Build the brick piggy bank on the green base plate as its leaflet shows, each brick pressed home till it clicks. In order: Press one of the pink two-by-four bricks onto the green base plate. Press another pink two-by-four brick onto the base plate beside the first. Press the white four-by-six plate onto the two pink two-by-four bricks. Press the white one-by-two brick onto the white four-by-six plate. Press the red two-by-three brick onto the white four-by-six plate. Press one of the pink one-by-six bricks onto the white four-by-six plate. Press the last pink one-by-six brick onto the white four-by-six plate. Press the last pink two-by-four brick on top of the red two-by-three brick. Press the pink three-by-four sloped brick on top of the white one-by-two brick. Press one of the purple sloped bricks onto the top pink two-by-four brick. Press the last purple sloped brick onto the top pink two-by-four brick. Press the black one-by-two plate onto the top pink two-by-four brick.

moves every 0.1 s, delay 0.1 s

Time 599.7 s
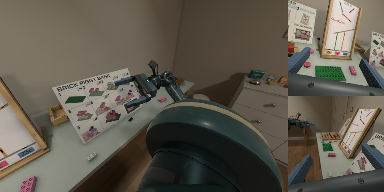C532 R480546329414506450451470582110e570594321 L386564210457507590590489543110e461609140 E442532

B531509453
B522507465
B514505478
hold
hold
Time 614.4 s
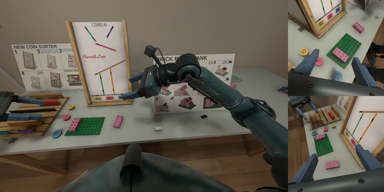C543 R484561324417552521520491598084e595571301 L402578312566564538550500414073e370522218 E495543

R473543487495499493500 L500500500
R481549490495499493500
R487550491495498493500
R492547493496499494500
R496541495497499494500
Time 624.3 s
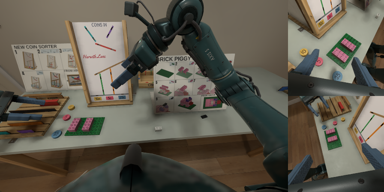C543 R485540321428569508510500599110e578554314 L402578312566565538550500413073e369522218 E495543

R556498516499512499500
R556502517499513499500
R556505517500513498500
R555506517500512498500
R555507516499512499500
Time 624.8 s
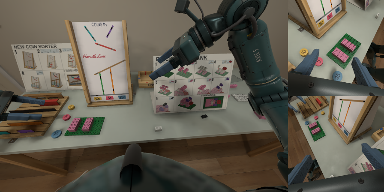C543 R516540329433570524533500594110e601555303 L402578312566565538550500413073e369522218 E495543

R556507516499512499500
R556507516500512499500
R557507516500513498500
R557508515499513498500
R557508515499513499500
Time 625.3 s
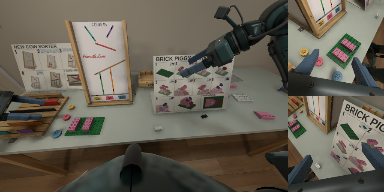C543 R546543337441571538553500585110e620556284 L402578312566565538550500413073e369522218 E495543

R557508515500513499500
R556508514500512498500
R557509514499512498500
R557509514499513499500
R557509513499513499500
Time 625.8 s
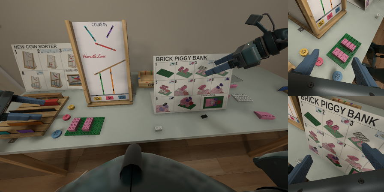C543 R576548344452573549571500570110e631550263 L402578312566565538550500413073e369522218 E495543

R558509512499513499500
R558510511499512499500
R557510511499512499500
R559510511499513499500
R558511510499513499500
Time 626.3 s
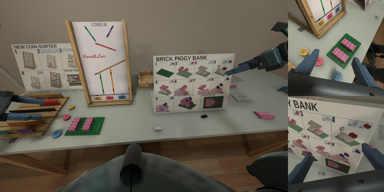C543 R607552350465574558585500552110e635533248 L402578312566565538550500413073e369522218 E495543

R558514509499513499500
R556518509500513499500
R553523508499513499500
R551528508499513499500
R546536508499513500500
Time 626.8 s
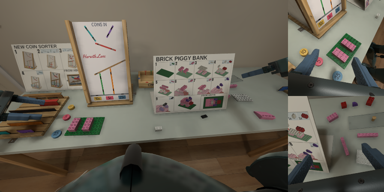C543 R637561355480575563595500531110e635532247 L402578312566565538550500413073e369522218 E495543

R541541508500513500500
R534547506499512499500
R527549505499512499500
R519549504499512500500
R513547503500511500500
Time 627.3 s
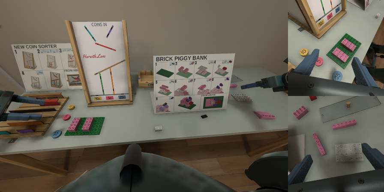C543 R656585358495576565600500508110e635539251 L402578312566565538550500413073e369522218 E495543

R507537502500508499500
R503525501500504499500
R500512501500502500500
R500504500
hold
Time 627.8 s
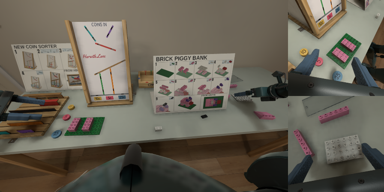C543 R659599359502576565600500498110e634545253 L402578312566565538550500413073e369522218 E495543

hold
R504503505
R508508510
R510513513
R510515513
R506514509
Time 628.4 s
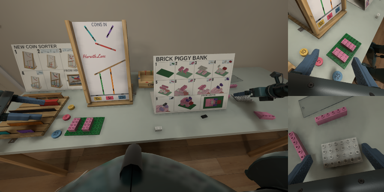C543 R661602362501576565600500498110e633552257 L402578312566565538550500413073e369522218 E495543

R503512504
R502506500499501499500
R500503500
R499500500500500500500
R500500500500500500460
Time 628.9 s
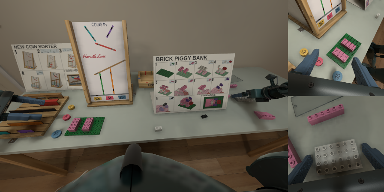C543 R663607364502577564600500497110e631557261 L402578312566565538550500413073e369522218 E495543

R501500500500500500460
R500500500500500500460
R500500500500500500460
R500500500500500500490
R500500500500500500490
